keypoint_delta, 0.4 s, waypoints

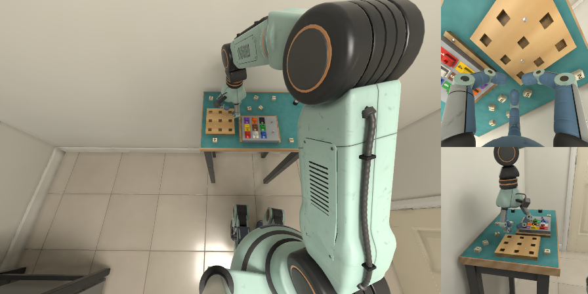R 50 586 439, 1 100 -4, -28 4 96, 27, tips 0 -22 132, 19 11 133, -19 11 133. Base. Camera 1429, 0 91 41, 100 0 0

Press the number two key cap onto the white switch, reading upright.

R417512585485501501513499514t500500500i499499499m500500500 B500500500
